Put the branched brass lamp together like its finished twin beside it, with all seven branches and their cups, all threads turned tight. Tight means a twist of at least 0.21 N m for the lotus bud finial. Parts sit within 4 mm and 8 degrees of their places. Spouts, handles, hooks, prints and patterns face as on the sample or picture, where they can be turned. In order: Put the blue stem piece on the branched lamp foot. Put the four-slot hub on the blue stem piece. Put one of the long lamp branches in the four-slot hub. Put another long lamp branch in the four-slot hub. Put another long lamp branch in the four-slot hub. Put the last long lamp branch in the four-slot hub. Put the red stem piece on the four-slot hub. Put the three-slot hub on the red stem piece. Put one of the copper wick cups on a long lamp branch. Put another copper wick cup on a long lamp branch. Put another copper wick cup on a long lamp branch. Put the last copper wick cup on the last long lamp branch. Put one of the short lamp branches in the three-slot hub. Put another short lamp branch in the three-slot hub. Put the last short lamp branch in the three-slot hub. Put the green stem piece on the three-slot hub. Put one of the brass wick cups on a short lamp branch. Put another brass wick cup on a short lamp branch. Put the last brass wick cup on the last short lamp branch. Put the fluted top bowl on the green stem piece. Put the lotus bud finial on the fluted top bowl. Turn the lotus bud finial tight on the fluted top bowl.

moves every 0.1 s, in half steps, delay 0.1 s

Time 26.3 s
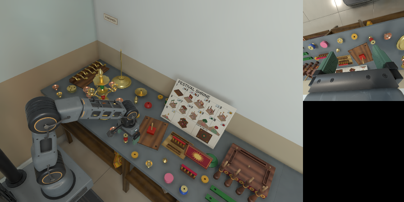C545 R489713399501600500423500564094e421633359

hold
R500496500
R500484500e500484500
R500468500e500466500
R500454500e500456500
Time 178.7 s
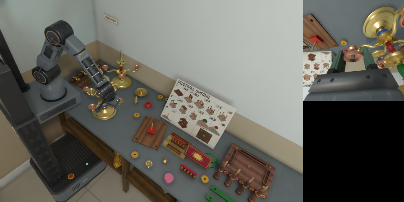C545 R462726467515594529411500546047e403616469

R505406556503502499500
R505408560
R507412566500504500500
R508416571
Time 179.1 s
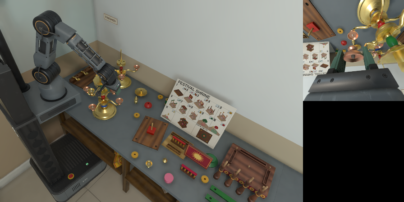C545 R463708477516594530412500547047e389610477

R510422577502504501500
R510428581502504501500
R509436586
R507442591500502500500
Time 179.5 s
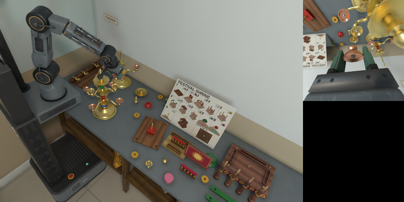C545 R464691494517594529413500549047e380607481

R505448597499502502500
R504454599499502502500
R502462602
R501468604500502500500
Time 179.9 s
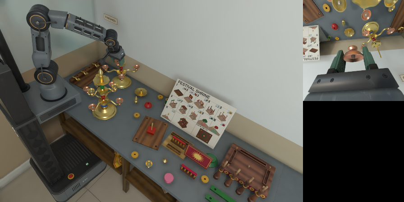C545 R465679516516595528414500551047e378607484

R498472606
R497476608499500502500
R495480607500496500500
R494484609
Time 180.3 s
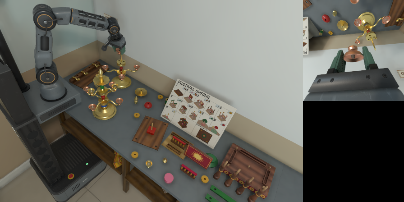C545 R464673536516595527414500552047e381608489

R492486608503496499500
R492488608504500497500
R496492610505506498500
R500498610505512498500
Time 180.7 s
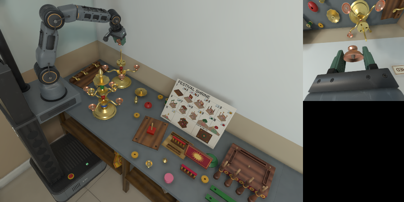C545 R462670562517594528414500551047e387610497

R500514606504516497500
R496532601501516498500
R490554591500514500500
R489572581500510500500
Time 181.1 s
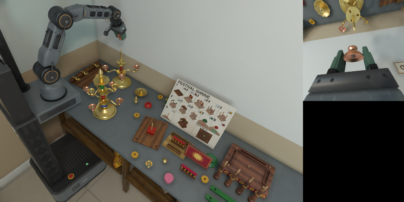C545 R461674584521594527420500560047e393615508

R489584569
R487590559500502500500
R489596553
R492600548
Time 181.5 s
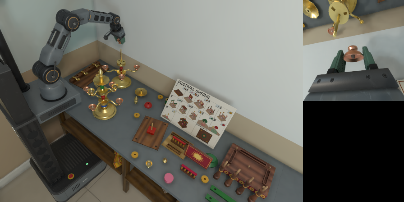C545 R458692599521594526422500563047e397623520

R493600544
R496600544
R498602540502498501500
R500600537
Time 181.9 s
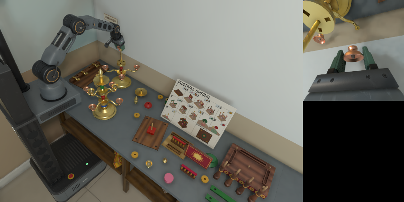C545 R457713609521594526422500563047e401633530

R503590531501498498500
R503576527501498498500
R503558520
R502538513
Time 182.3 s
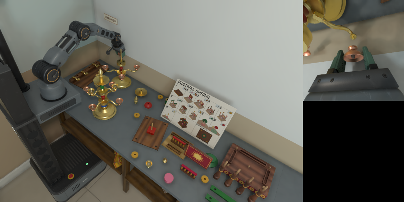C545 R457731616521594527421500561047e404646538

R502518505
R501506503
hold
hold
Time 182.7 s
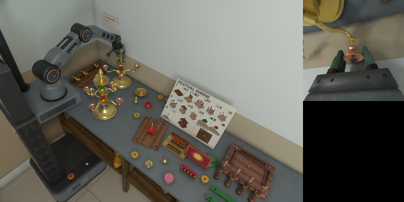C545 R457735617521594527421500561047e405650541

hold
R501512498
R503524499
R502526501
R500520500
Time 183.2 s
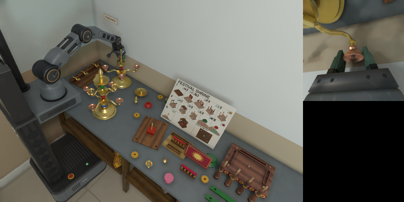C545 R458738617521594527421500561047e406652541

R498516499
R500516500500498500514
R500512500
R500504500
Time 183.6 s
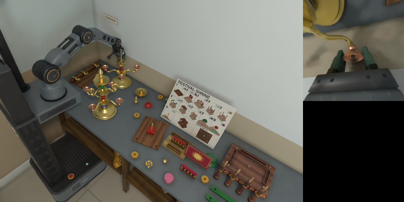C545 R458742617521594527420500561047e406654542

hold
hold
hold
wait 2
R500478500
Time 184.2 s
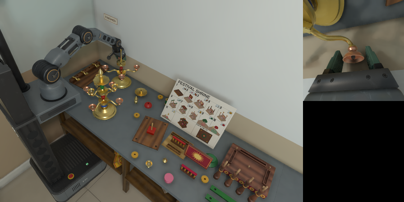C545 R458742617521594527420500561061e406654542

R498458499500502500500
R490456497496506503500
R476468494493512505500
R455478491490518510500
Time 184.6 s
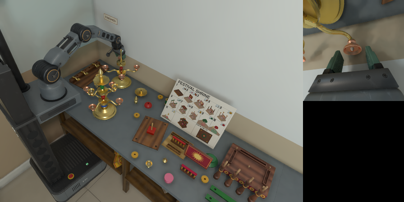C545 R456735617520595525422500563061e405650541

R433484485485524515500
R420490483483528518500
R419494485482530520500
R420498487484530521500
